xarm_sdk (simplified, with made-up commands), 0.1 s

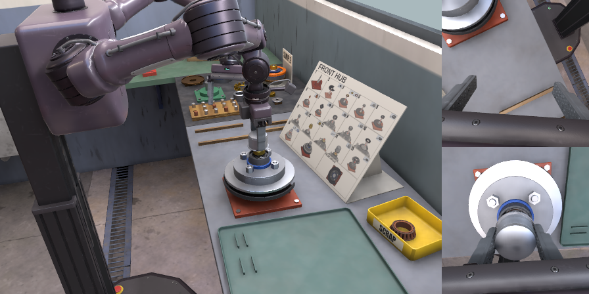R 459 -114 178, 0 0 -100, -4 -100 0, 51. L 434 143 189, -18 -30 -94, -84 54 0, 110. Base. Camera 199 -1010 705, 15 85 -50, 98 -21 -7
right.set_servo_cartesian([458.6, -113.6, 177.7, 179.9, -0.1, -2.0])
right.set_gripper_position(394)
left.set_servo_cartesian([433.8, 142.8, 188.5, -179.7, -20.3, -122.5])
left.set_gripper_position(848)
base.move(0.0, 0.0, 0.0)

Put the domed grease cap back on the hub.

right.set_servo_cartesian([458.8, -113.3, 166.5, 180.0, -0.2, -2.0])
right.set_gripper_position(312)
left.set_servo_cartesian([433.9, 142.7, 188.5, -179.7, -20.3, -122.5])
